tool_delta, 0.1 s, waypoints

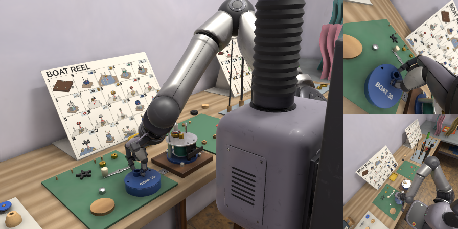R -107 392 657, -1 100 -1, -70 0 71, 14, tips 13 21 104, 13 59 105, 6 38 53, -8 36 47. Base. Camera 429, -2 35 94, 100 5 0

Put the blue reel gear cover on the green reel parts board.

R501500491501499500501t500500500i500501500m500500500r500499501 B500500500
